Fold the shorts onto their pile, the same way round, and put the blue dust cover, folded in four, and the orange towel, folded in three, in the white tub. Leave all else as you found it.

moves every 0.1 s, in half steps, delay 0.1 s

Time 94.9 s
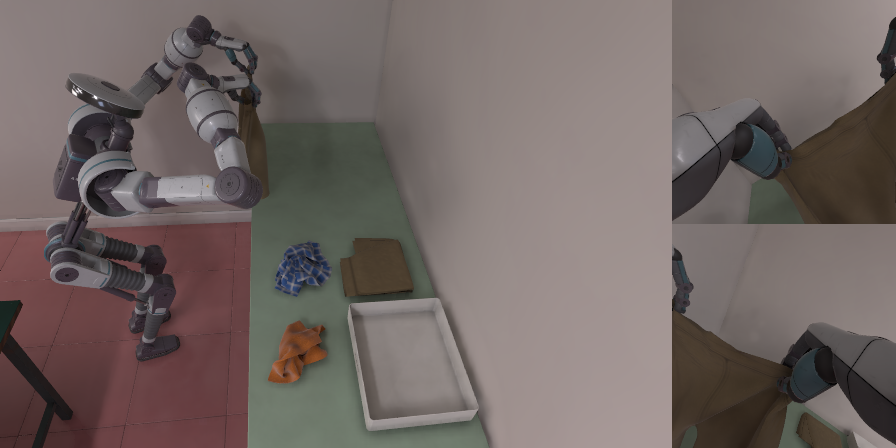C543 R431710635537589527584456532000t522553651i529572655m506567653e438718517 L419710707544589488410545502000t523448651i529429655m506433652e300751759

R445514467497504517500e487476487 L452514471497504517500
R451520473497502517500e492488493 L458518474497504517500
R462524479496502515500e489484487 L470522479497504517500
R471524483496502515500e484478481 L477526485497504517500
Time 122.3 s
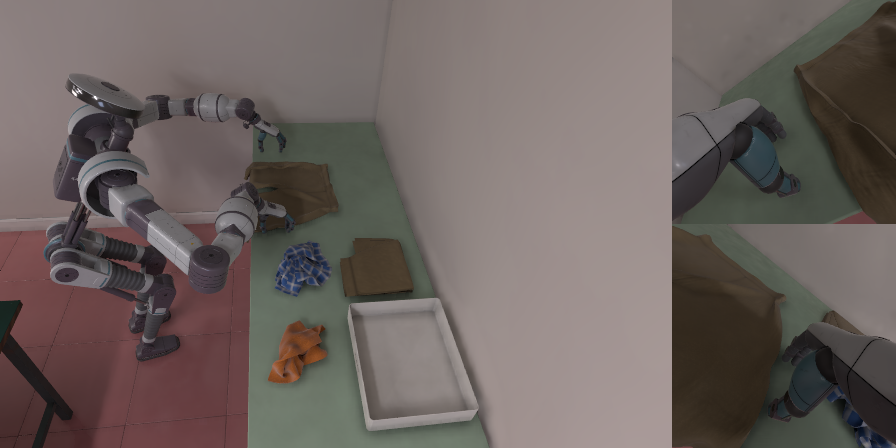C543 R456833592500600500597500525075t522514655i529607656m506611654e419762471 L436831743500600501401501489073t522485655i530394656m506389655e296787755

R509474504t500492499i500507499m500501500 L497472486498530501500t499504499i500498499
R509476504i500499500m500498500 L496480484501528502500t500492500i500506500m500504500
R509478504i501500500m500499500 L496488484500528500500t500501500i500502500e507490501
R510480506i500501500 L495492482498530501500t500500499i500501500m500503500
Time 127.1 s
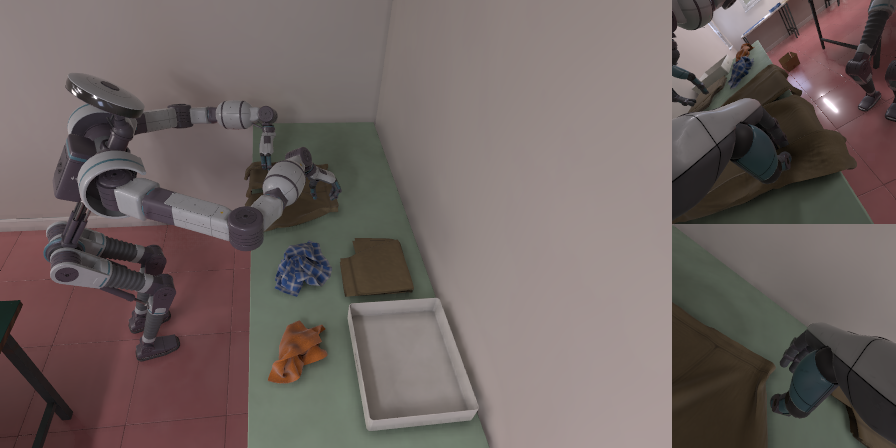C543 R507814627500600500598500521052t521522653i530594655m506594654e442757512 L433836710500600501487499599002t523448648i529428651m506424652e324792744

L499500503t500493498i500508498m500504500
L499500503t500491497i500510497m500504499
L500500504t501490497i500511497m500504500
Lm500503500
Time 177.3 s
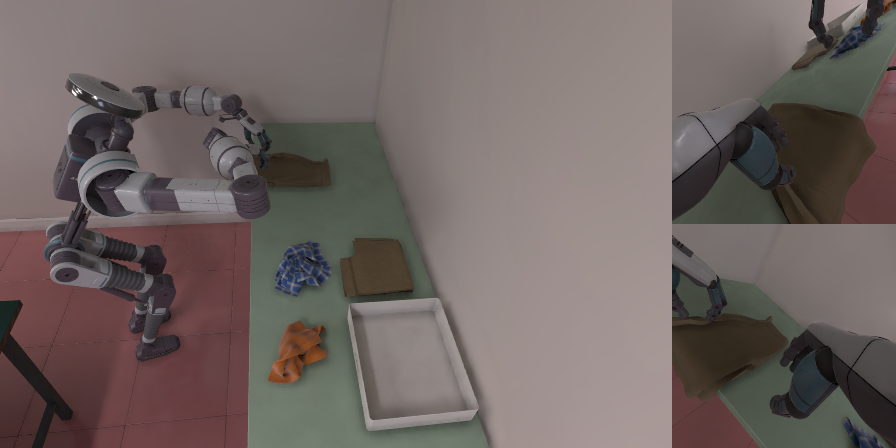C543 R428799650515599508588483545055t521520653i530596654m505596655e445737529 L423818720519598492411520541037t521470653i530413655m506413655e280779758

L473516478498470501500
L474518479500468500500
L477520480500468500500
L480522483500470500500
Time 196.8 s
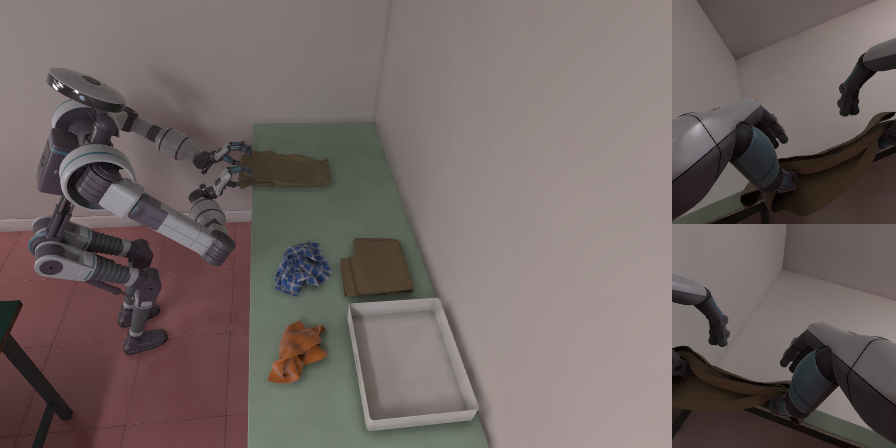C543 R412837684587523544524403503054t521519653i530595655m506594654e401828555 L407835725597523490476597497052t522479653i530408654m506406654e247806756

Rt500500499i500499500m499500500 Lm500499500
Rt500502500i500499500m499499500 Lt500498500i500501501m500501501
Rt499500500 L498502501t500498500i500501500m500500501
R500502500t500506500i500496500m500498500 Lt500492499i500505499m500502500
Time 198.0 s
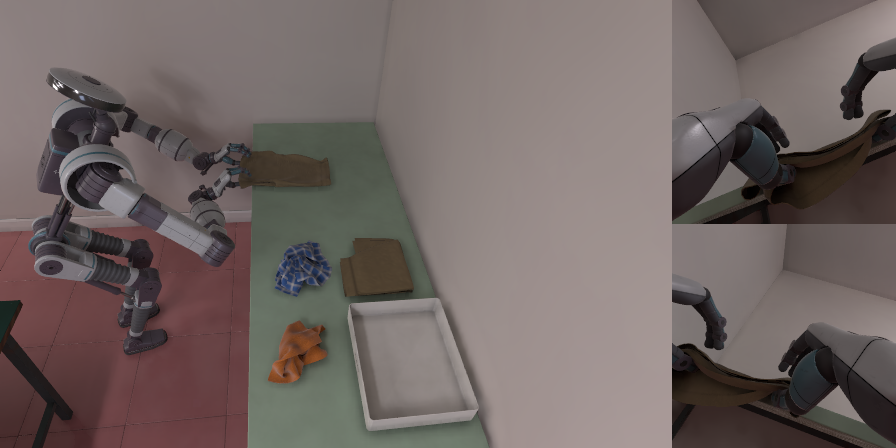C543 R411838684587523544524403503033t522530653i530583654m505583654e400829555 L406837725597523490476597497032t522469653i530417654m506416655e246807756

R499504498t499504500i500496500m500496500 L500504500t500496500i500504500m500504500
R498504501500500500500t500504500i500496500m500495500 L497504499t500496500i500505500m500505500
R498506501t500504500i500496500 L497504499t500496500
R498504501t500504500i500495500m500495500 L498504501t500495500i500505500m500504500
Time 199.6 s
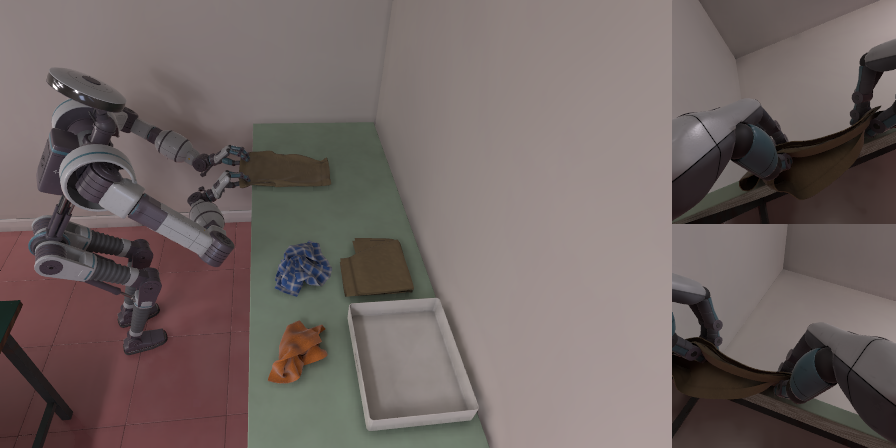C543 R410841684587523544524403503002t522542654i530564655m506565655e399830556 L405840725597524489476597497000t522451652i530431654m506432653e247808755

Rt503531489i499480492m501489495
hold
hold
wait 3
R496498500 L495498498501500502500
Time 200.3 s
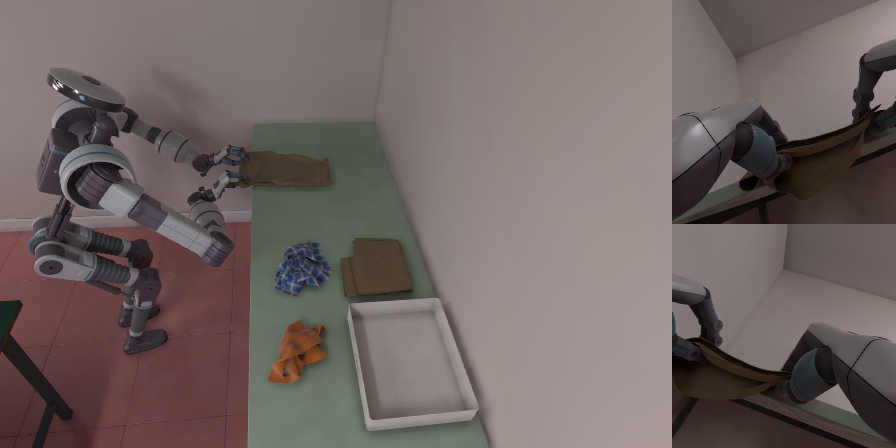C543 R410841684587523544524403503000t520543654i525563655m506563655e399830556 L405840725597524489476597497000t522451652i530431654m506432653e247808755

R488494499499500503500 L487494497500500504500
R479490497499500507500 L479490497499500507500
R472488498498500510500 L473486496499500507500
R470484497498500510500 L469484496500498509500
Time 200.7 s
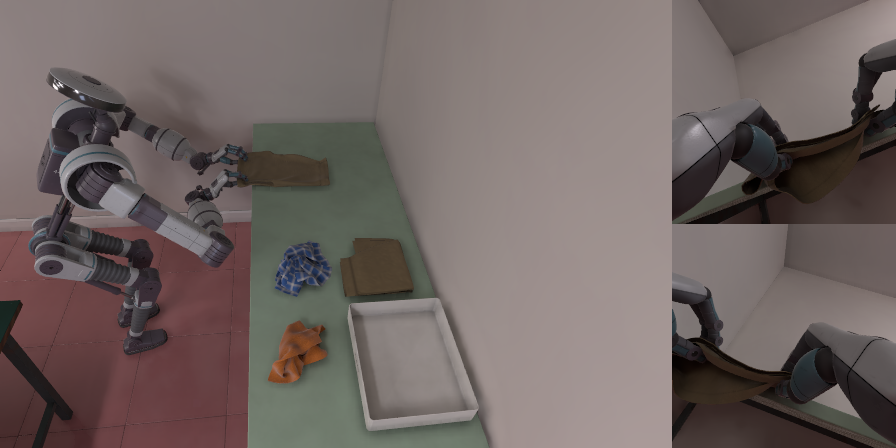C543 R407840684586526544527404504000t520543654i525563655m506563655e399830556 L402838724596527489472596496000t522451652i530431654m506433653e244805756

R467482496498502510500 L466482495500500509500
R464480496498502510500e482520500 L466480495499500512500
R467480496499500512500e472528494 L467478496499500512500
R469478496499500512500e477524494 L466476495499500512500
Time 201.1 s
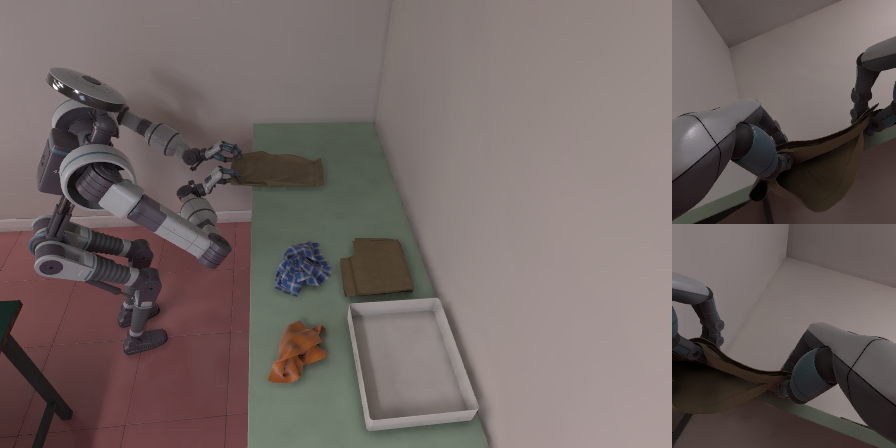C543 R400836683584534543535406505000t520543654i525563655m506563655e396833556 L395835723593535490465593496000t522451652i530431654m506433653e236798758

R468478494499500512500e486516503 L468478494497502513500
R469476496499500512500e487512506 L468478494497502513500
R469476496499500512500e477522503 L469476496499500512500
R469476496499500512500e464532500 L470474497499500512500
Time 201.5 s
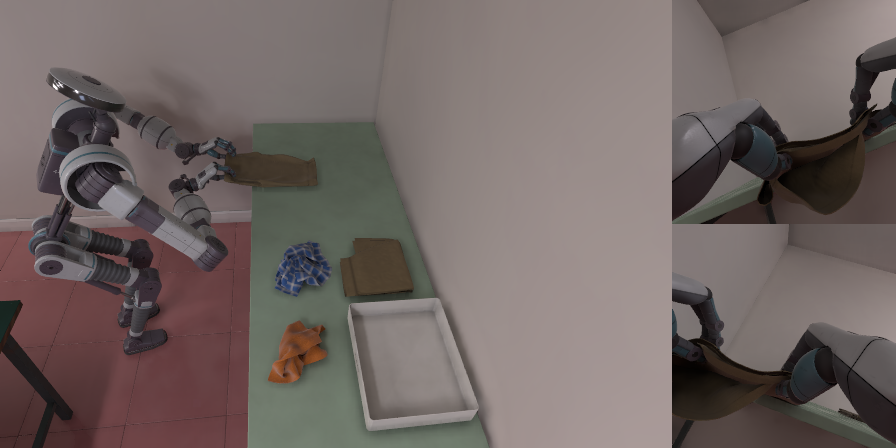C543 R393832682580542542543410506000t520543654i525563655m506563655e392837556 L387830722590543489456590495000t522451652i530431654m506433653e229789760

R469476496499500512500e466532504 L469474496498500514500
R471474496499500512500e463530507 L471472496498500514500
R471474496498500514500e456534506 L471474496498502514500
R473474496498500514500e461530511 L474474497498502514500
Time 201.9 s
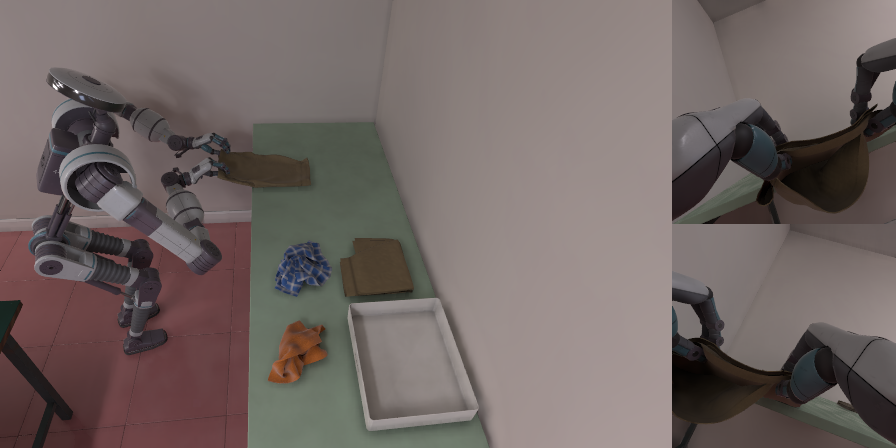C543 R386827681576550542552415507000t520543654i525563655m506563655e385844556 L381825721585552489447585494000t522451652i530431654m506433653e222779761

R473472496498500514500e459530516 L474472497497500517500
R476472496499500516500e451534518 L474472497497500517500
R476470496499500516500e455530522 L476470496499500516500
R478474496498500514500e454526523 L478472496498500514500
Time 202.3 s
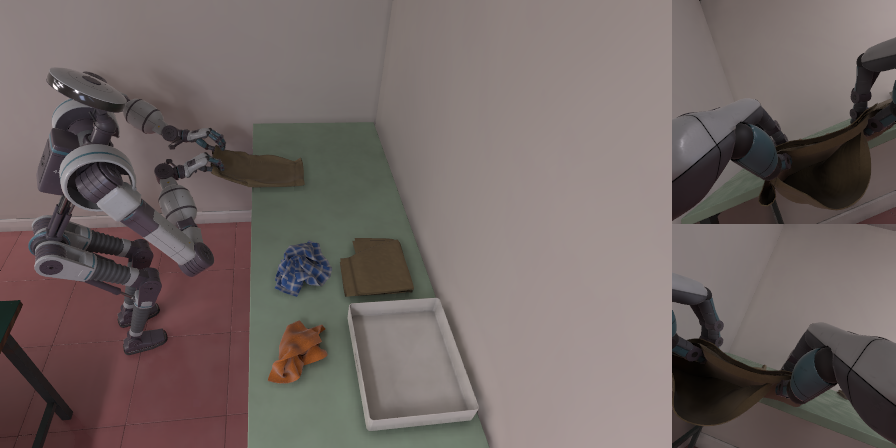C543 R380821680569559541562422508000t520543654i525563655m506563655e376851559 L375820721578562487437578492000t522451652i530431654m506433653e217768761

R481476498497500513500e446530522 L481474498498500514500
R486482498499500512500e447528520 L486480498499500512500
R490486498499502507500e461520515 L490486498499502507500
R495492498e479510508 L495492498
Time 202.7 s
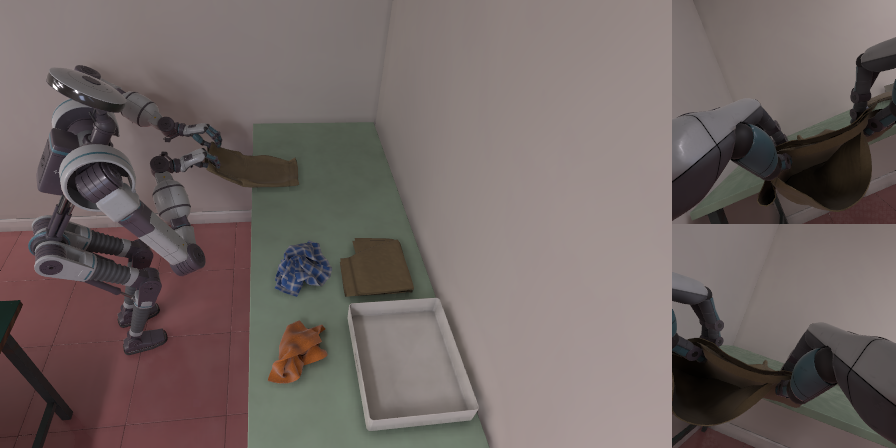C543 R376817680563566541569429509000t520543654i525563655m506563655e365857563 L371815720572568487430571492000t522451652i530431654m506433653e212760760

R497498499500500500500 L498498501498500501500
R500500500
hold
hold
hold
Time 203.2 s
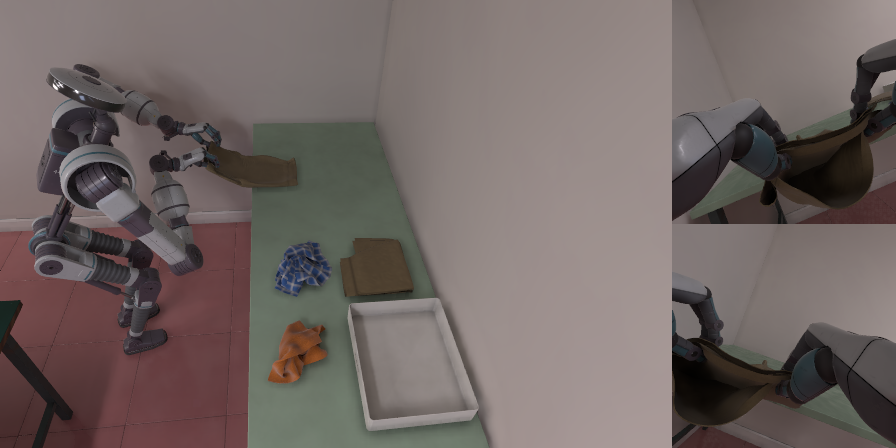C543 R376816680563567540570429509000t520543654i525563655m506563655e362858564 L371815720571569486430571491000t522451652i530431654m506433653e212759760

R498498501 L500498500
R495492498500500504500 L496492500499500503500
R490484498499500507500 L490484498501500506500
R488476499500500509500 L488476499500500509500
R493468499499500512500 L493470499499500512500
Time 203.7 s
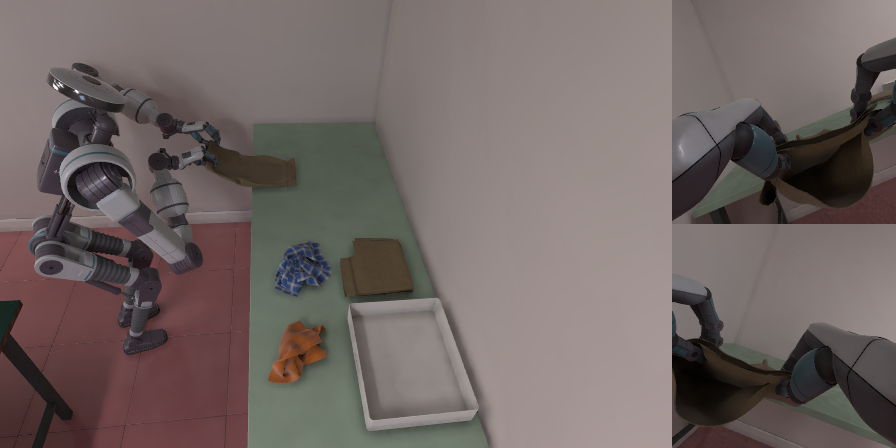C543 R374814680560569540572431509000t520543654i525563655m506563655e361859566 L369813720569571486428568491000t522451652i530431654m506433653e211757760

R504466498499500512500e501494538 L503466501498500510500
R512468501498500510500e507490537 L513466503498500510500
R517470503498500510500e506490535 L520468504498500510500
R520470504498500510500e505490533 L521468503498500510500
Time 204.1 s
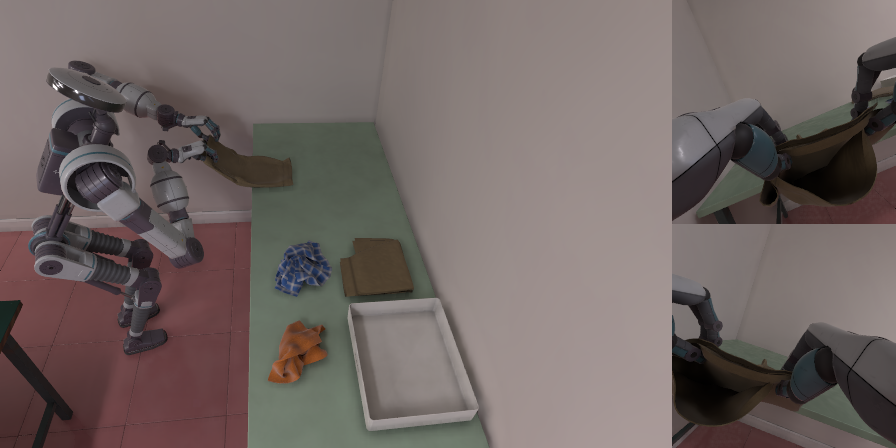C543 R375808680554574540578438510000t520543654i525563655m506563655e361858574 L370806720563576486422562490000t522451652i530431654m506433653e209754759

R523470502498500510500e507490532 L523470502498500510500
R526470503499500512500e509488531 L528470502498500510500
R533472504499500512500e512486532 L534472505499500512500
R541474506498500514500e512486532 L541472506498500514500
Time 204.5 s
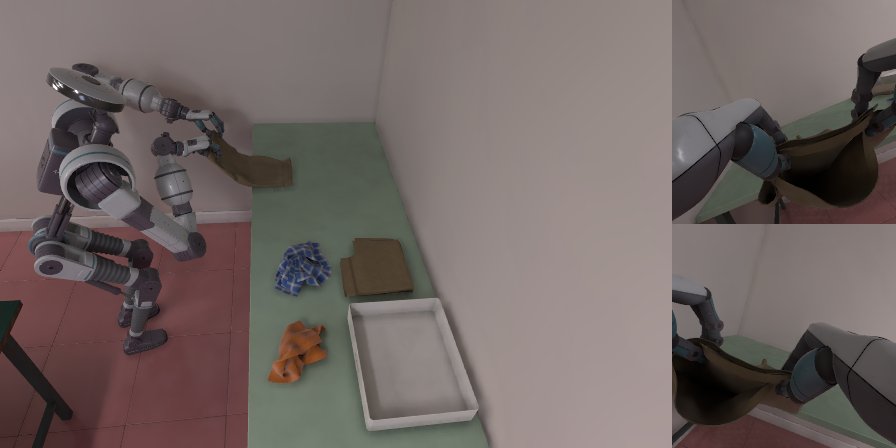C543 R380801680548579539583444510000t520543654i525563655m506563655e363856581 L376800721557581485418556490000t522451652i530431654m506433653e213757761

R544480507497500517500e509486531 L543480505497500517500
R543488505497500517500e506488526 L543488505497500517500
R543492505497500517500e505490524 L545494504498500519500e566524516
R547494504498502519500e506490526 L546496506498500519500
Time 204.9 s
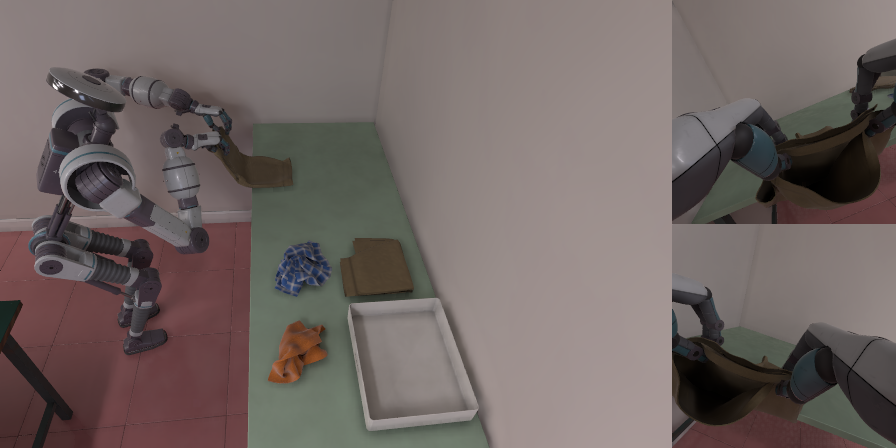C543 R389798682538585537589455512000t520543654i525563655m506563655e365853587 L384797722546587483411545489000t522451652i530432654m506433653e225764764

R549494504498502519500 L548494507498500519500
R548496507498500519500 L550496506499500521500
R547496505498500519500 L550494506499500521500
R549496504498500519500e513482522 L549496504498500519500t502480492
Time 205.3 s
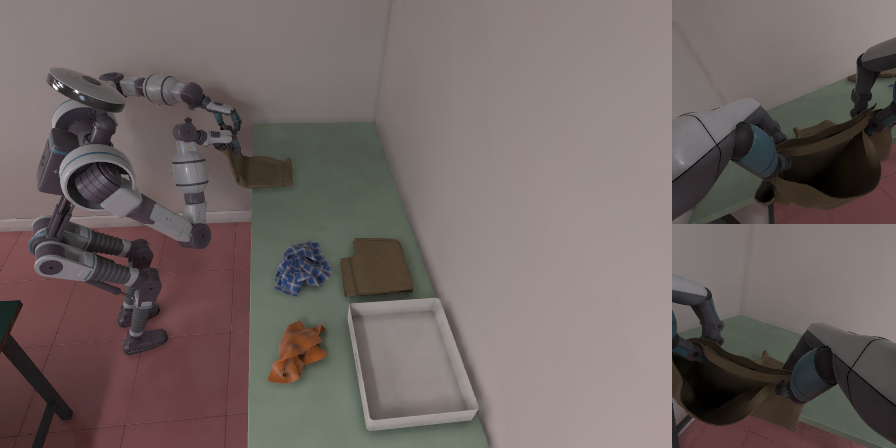C543 R399798683525590536594469512000t520543654i525563655m506563655e366851593 L394796723532593481406531489000t522451652i530432654m506433653e241769767

R547496505498500519500e531474513 L547498505498498519500
R547498505498500519500e545470504 L547498508498498519500
R547502504497500517500e537474502 L546504506498500519500
R545508504497500517500e532478497 L545510504500500518500
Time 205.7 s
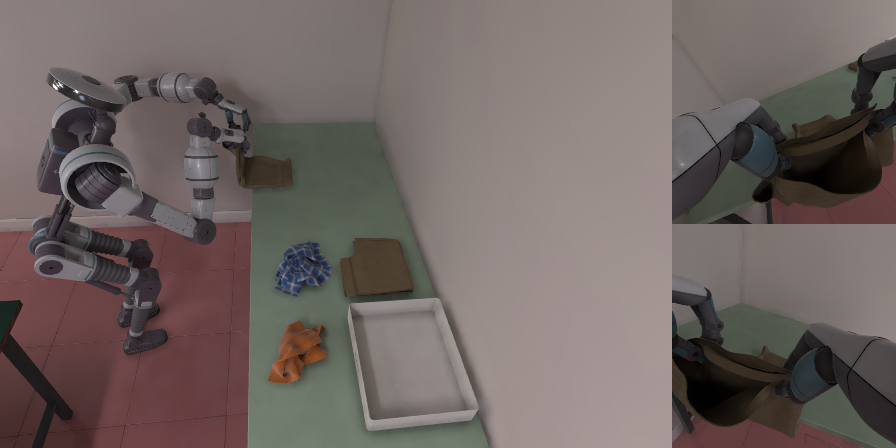C543 R409797684511593534598484512000t520543654i525563655m506563655e372846596 L404796724519596479402516488000t522451652i530432654m506433653e258772768

R541516506498500519500e536480487 L543516505500500518500
R543524505498500519500e540482478 L543524505499500516500
R545530504497500517500e538482472 L543530505497500517500
R543536505497500517500e534484470 L543536505498500519500
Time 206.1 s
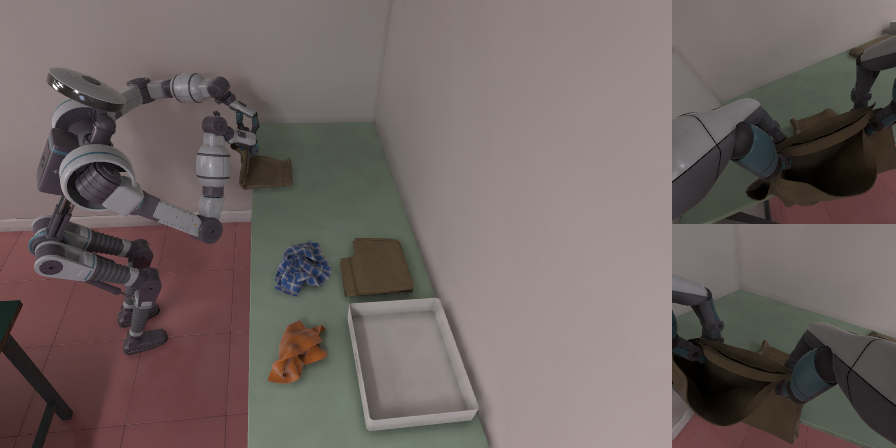C543 R418802685498595532599497512000t520543654i525563655m506563655e379841594 L413800725506597478401503488000t522451652i530432654m506433653e274773767

R540536504499500516500e533486468 L541536506500500518500
R536538504500500518500e530486467 L538540504499500516500
R533538504500500518500e529484468 L534540505499500516500
R533536504499500516500e529482470 L532536506499500516500
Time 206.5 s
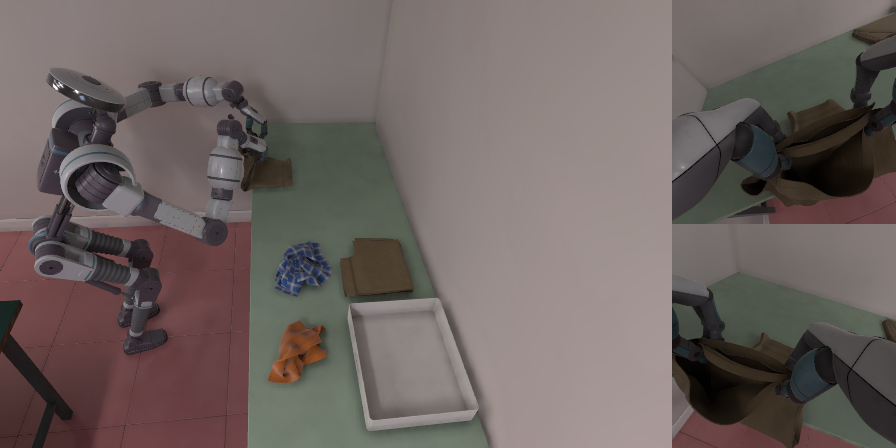C543 R426810686486594531599511512000t520543654i525563655m506563655e386837588 L421809726492597476401489488000t522451652i530432654m506433653e288775764

R530538503499500516500e529484470 L529538504499500516500
R529540504499500516500e527482469 L529538504498500514500
R527542504498500514500e525482470 L526540503500498513500
R524542504498500514500e525482470 L524542504500498513500
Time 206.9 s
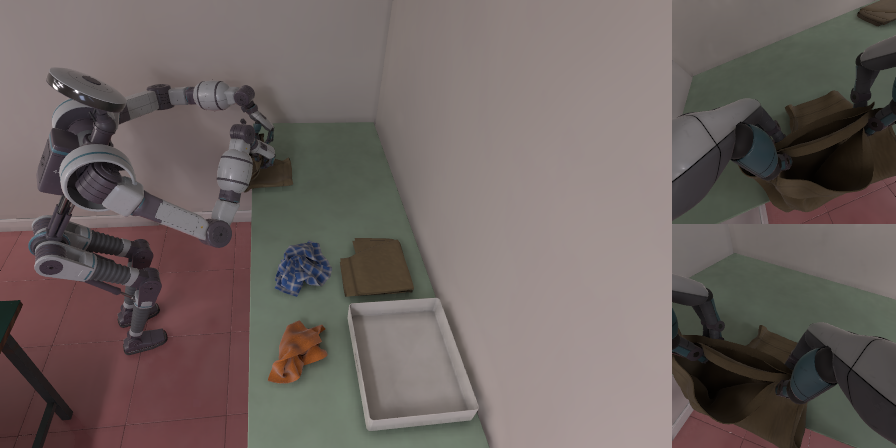C543 R432818687475592529597523512000t520543654i525563655m506563655e393833581 L427817727481595475403477488000t522451652i530432654m506433653e299777760

R521542501500500513500e523484470 L521544503500500513500
R519536502499500512500e512492480 L519538502499500512500
R513530500500500509500e501500493 L512530501500500509500
R507522501501500506500 L508522503499500507500
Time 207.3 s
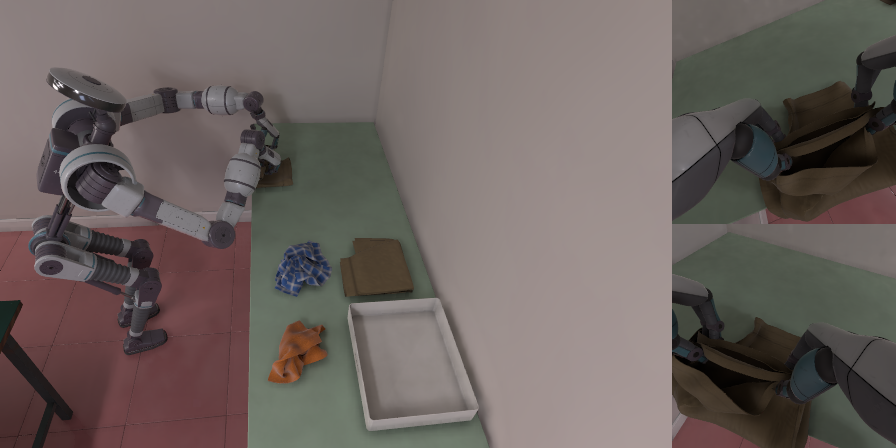C543 R436827687466590528594532511000t520543654i525563655m506563655e397830576 L431825727472592474406468488000t522451652i530432654m506433653e307778756

R503512501500500504500 L505512502
L502504499
L498500501502500499500
hold
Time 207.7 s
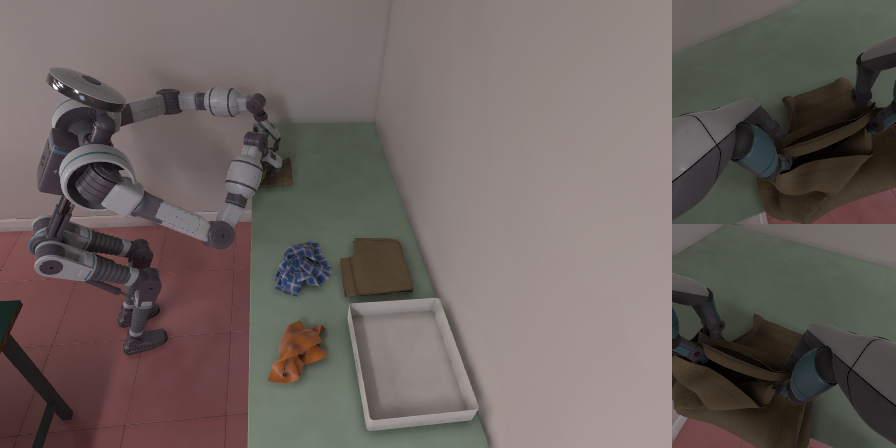C543 R436829687463589528593535512000t520543654i525563655m506563655e397831576 L431828728470591474407466488000t522451652i530432653m506433653e310779755

hold
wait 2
R500498500
R500498500501500497500 L500498500i500514495m501505498
R500496500t504524492i503486495m500495497 L500496500499500498500t502486495i500510497m501503499
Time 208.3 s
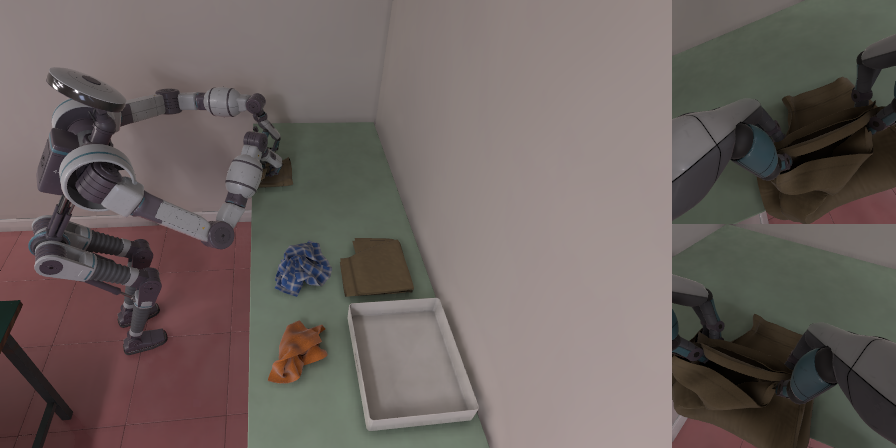C543 R436829687464589528593534512000t520543654i525563655m506563655e397831576 L431828728470592474407466488000t522451652i530432654m506433653e310779755

R500498500501500497500t502515496i504495498m500500498 L502496499500500496500t500497499i500502499m500498501
R501496502500500496500t501504499i502505500m500507500 L502496499t499506501i499495500m500494501
R503496501500500496500t501507499i502504500m500503500 L502496499501500497500t499505501i499496500m500495501
R504496500500500496500t501504499i501509499m500506500 L503496501500500496500t499509501i500493501m500493501
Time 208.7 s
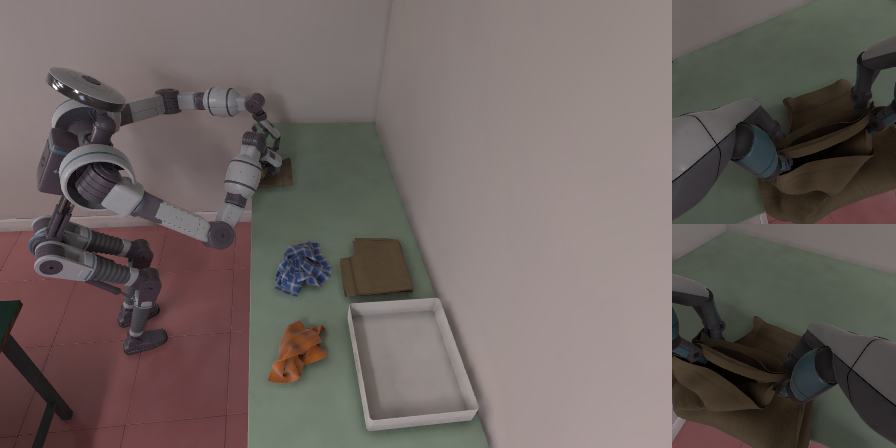C543 R437828688466590528594532512002t520543654i529564655m506567654e397831576 L432827728472592474406468488004t522454652i530429654m506429654e309779755

R504496500500500496500t501507498i502511500m500501500 L504496500500500496500t500504501i500497501m500497501
R503496501500500496500t501503498i501513498m500503500 L504496500500500496500t500505500i500495500m500495500
R504496500500500496500t501502499i501506498m499500500 L505496502502500495500t500501500i500499500m500499500
R507498501503500496500t500497500i500501499m500504500 L505498502t500504500i500496500m500496500
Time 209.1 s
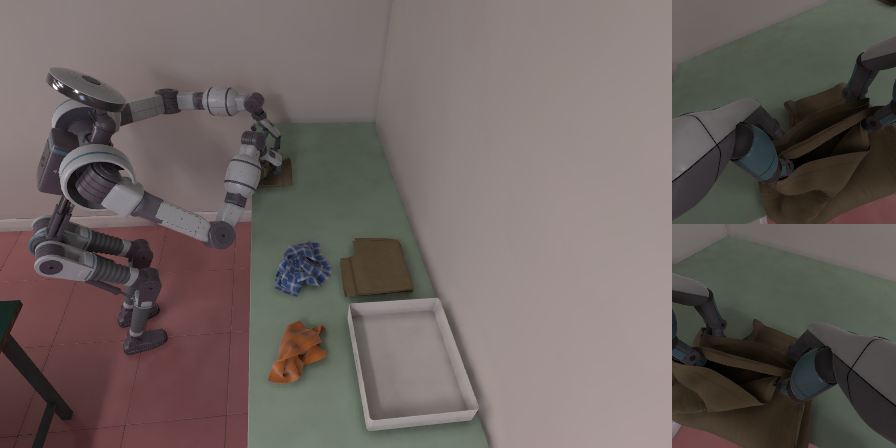C543 R438828688469591528595529512005t522548653i531577654m506570655e397830575 L433826728475593474405471488017t521460653i530424654m506423654e308779756

R507498501503500496500t500494501i499498501 L507498501500500496500t500502500i500499500m500499500
R507500501500500496500t500491501i499501501m500507500 L509498500500500496500t500505500i500496500m500496500
R509498500500500496500t500495500i499499500m500503500 L508500503500500496500t500501500i500499500m500499500
R512498501502500495500t500495500i500502500m500504500 L510498502500500496500t501504500i500496500m500496500
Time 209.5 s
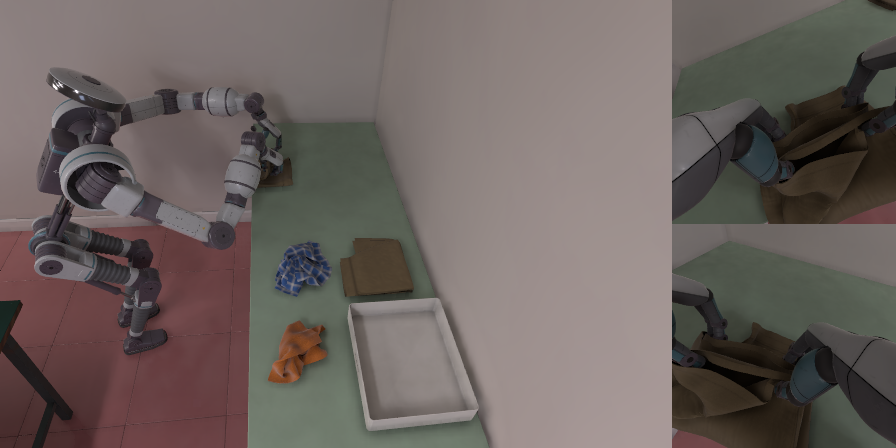C543 R439827688472591529596525512015t522541653i530577655m506576654e398830575 L434826728478594475404474488023t521464653i530420654m506420655e308780756

R514500502502500495500t500498500i500501500m500501500 L512500501502500495500t501501500i500498500m500498500
R520500504501500493500t500496500i500504500m500504500 L521498501501500493500t500505500i500495500m500495500e506496499
R529500504500500491500t500498500i500501500m500501500 L530500503500500491500t500501500i500499500m500499500
R538500504502500490500t500496500i500504500m500504500 L538500505502500490500t500504500i500496500m500496500
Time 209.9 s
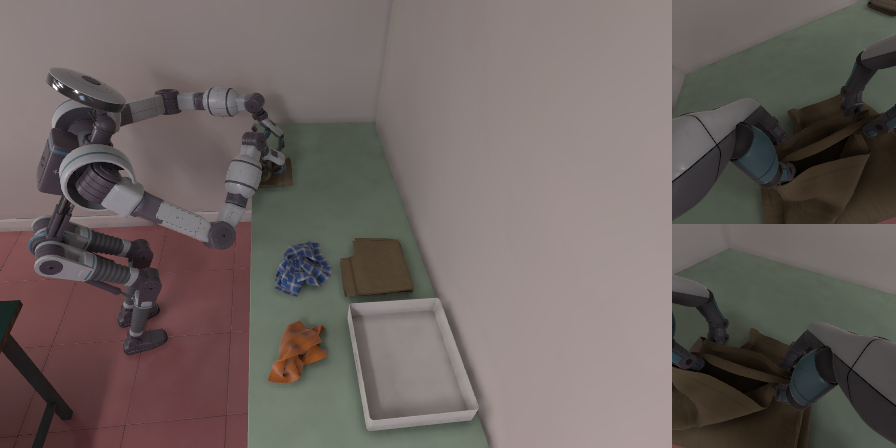C543 R443827688476592530597521512021t521537653i530579654m506579655e398829574 L438825729482595475403479488031t521467653i530416654m506416655e309780755

R540500504502500490500t500498500i500501500m500501500 L540500504502500490500t500502500i500499500m500499500
R538498505502500490500t500496500i500504500m500504500 L538498505502500490500t500505500i500496500m500496500
R534494505502502490500t500499500i500501500m500501500 L534496505502500490500t500502500i500499500m500499500
R531484504502502490500t500496500i500504500m500504500 L530484505501498488500t500504500i500496500m500496500
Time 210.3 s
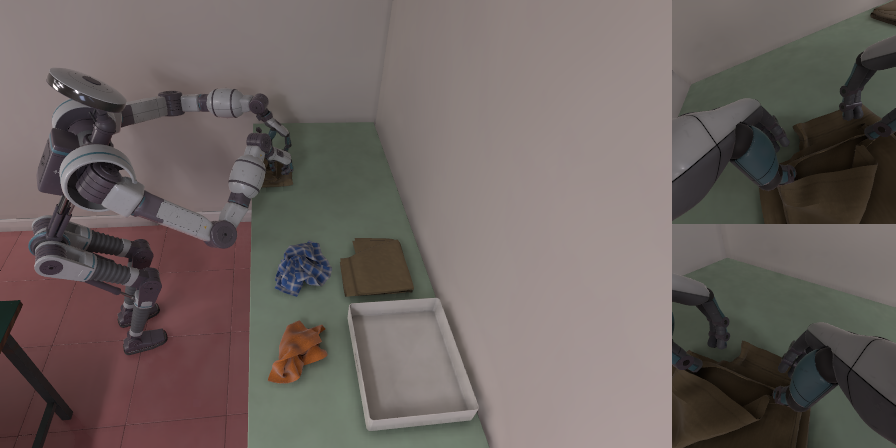C543 R452827689483594530598514513028t521534653i530582654m506582655e400827574 L447825730488596476402485488037t521471653i530413654m506413655e313781753

R526474503501500488500t500493500i500507500m500507500e513482496 L526474503501498488500t500506500i500494500m500493500
R514470502503500487500t500490500i500510500m500510500e513484494 L516468501503500487500t500506500i500494500
R504470500503500487500t500491500i500508500m500508500 L504470500503500487500i500496500
R496472497502500490500m500505500 L496474500501500488500
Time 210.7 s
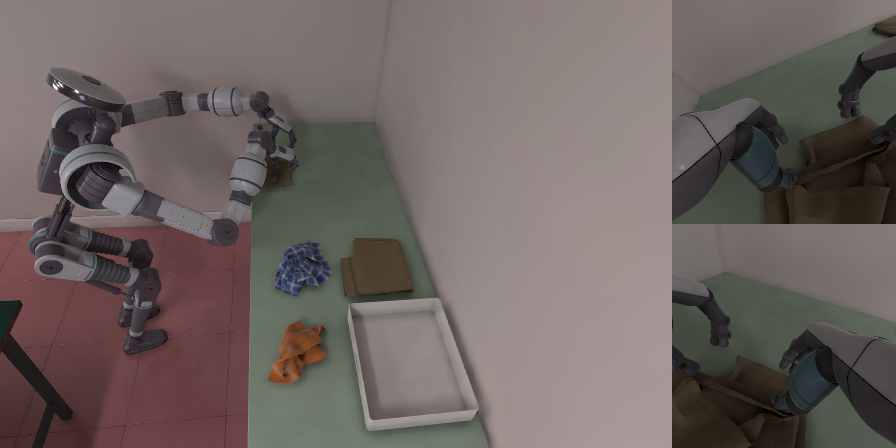C543 R457822690491594532599506512045t521526653i530591654m506591655e403824573 L452820730497597477401494488049t521477653i530407655m506406655e315780752

R493472499502500490500i500502500 L491474500501500488500
R488474499501500488500 L487472502502500490500
R483474497501500488500 L487472500502500490500
R479472495501500488500 L479472499501500488500e466494517
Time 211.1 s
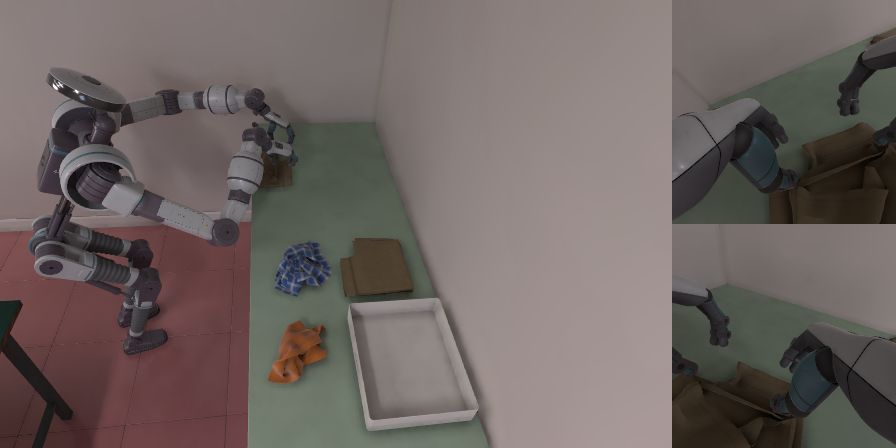C543 R455815690499595533599497512052t521522653i530594654m506594655e403824572 L450814730505598479401502487051t521477653i530406655m506406655e310780755

R475474495502500490500 L474474497501500488500e458494519
R468472494502500490500 L466474499501500488500
R462474492502500490500 L462474496500500491500
R461476493502500490500 L459476498500500491500
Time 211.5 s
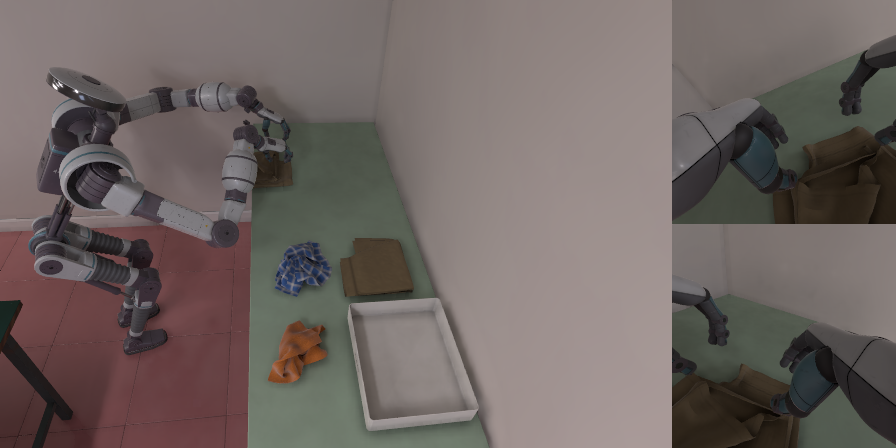C543 R450809688506594534599489512052t521522653i530594654m506594655e403824571 L444808730514597480401511487051t521477653i530406655m506406655e301779759

R461478493500500491500 L458478496500502491500
R465482493499500494500e503498496 L465484497499502494500
R473488496500500496500e503498496 L472488498500500496500
R487494497 L486494498
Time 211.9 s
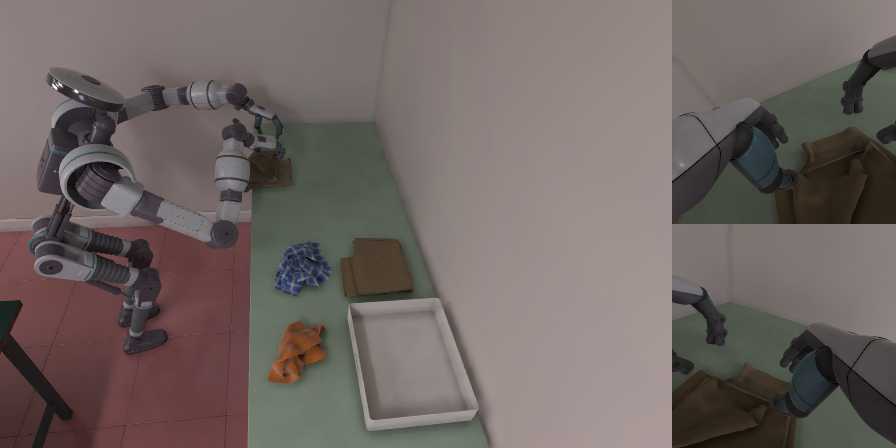C543 R442805687512593535598483512052t521522653i530594654m506594655e403825570 L437804730519596480402517488051t521477653i530406655m506406655e291779762

hold
hold
hold
R499500498 L501500502500506500500
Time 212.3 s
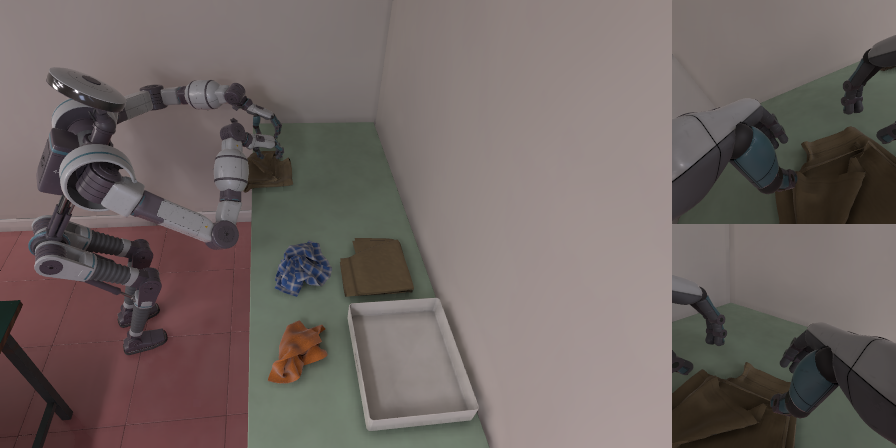C543 R441805687513593535598482512052t521522653i530594654m506594655e403825569 L436803729520596480402518488051t521477653i530406655m506406655e289779763

R498500496499500498500 L501500502503512501500
R498500492 L501500502505518502500
R499502489501500497500 L504502503505522502500
R498502487502500495500 L504506503505526502500
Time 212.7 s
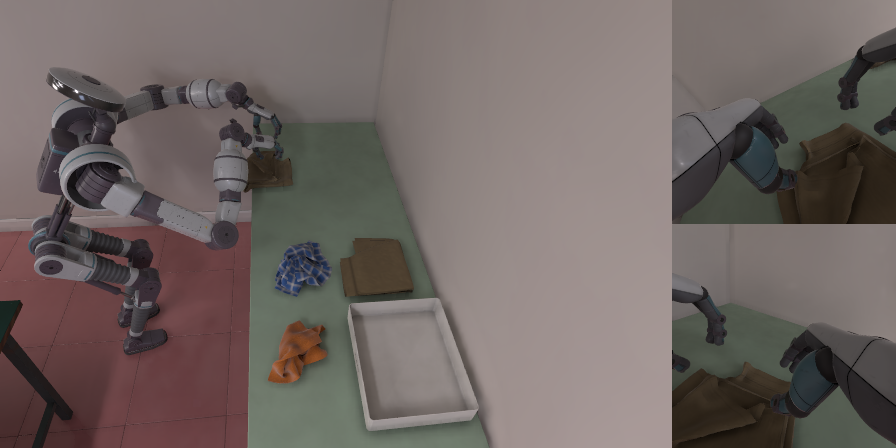C543 R441804685514593534597481512052t521522653i530594654m506594655e403825569 L435803730517597481401517498051t521477653i530406655m506406655e290779763

R495502489 L504508503505530502500e521494496
R492500488500500496500 L504510503506532504500
R492500488500500496500 L504510503508532503500
R490502489500500496500 L504512500507530501500
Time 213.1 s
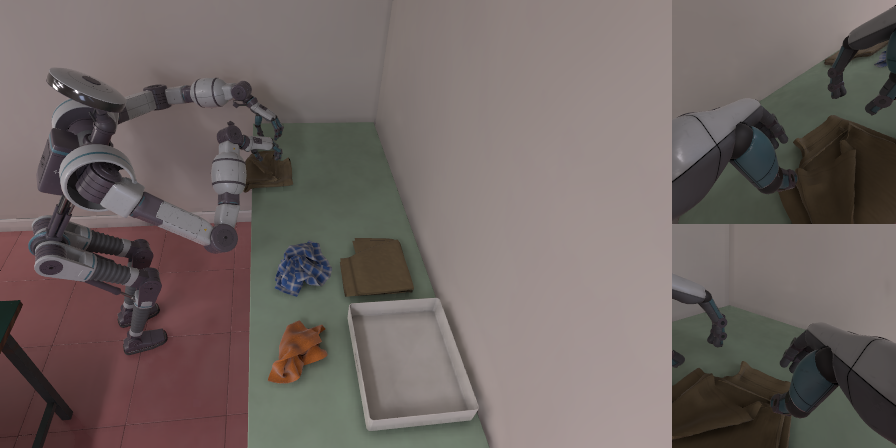C543 R440805683517592535597477512052t521522653i530594654m506594655e402826566 L436805730511598482403515521051t521477653i530406655m506406655e294778762

R487502488500500496500 L504514500507530501500
R486502489502500495500 L503518501506532504500
R486502489502500495500 L503518501506532504500
R484504490500500496500 L503520501508530503500
